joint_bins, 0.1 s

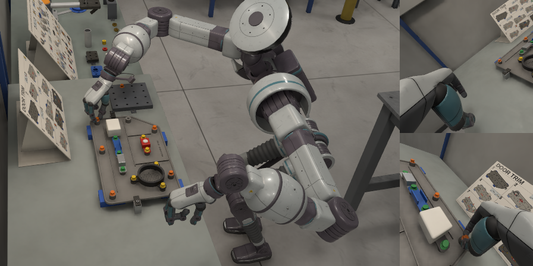R joints 124 38 -85 105 68 -63 37, 783 2 69, 1 0 -100, 82 57 1, 0, tips 21 43 153, 24 71 155, 9 56 79. L joints -6 72 74 110 86 -85 2, 517 665 194, 1 -1 -100, -100 2 -1, 29, tips 22 -24 153, 22 -92 155, 9 -54 92. Torso joints 282. Base. Camera 717 1616 1348, -17 -75 -64, -98 14 10

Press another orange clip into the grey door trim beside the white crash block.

129 128 128 129 129 127 128 0 128 128 128 128 128 128 128 128 128 128 128 128 128 128 128 128 62 128 128 128 128 128 128 128 128 128 128 128 128 128
